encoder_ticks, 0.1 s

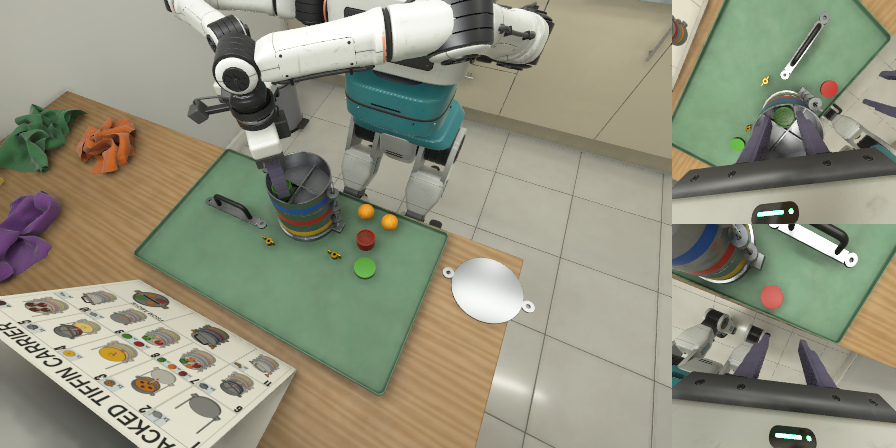R joints 105 64 -93 130 -78 94 -129, 339 -247 82, 0 0 -100, 26 -97 0, 55. L joints 121 -11 -115 56 -48 85 13, 483 -82 155, 0 0 -100, -70 -71 0, 46. Torso joints 305. Base. Camera 782 253 679, -42 -30 -85, -47 88 -7
3243,2780,985,3523,1157,3112,575,55,3423,1922,744,2683,1503,3018,2199,46,305,0,0,2048

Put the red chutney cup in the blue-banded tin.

3243,2779,985,3523,1157,3112,576,55,3466,1970,753,2718,1519,3044,2204,51,305,0,0,2048
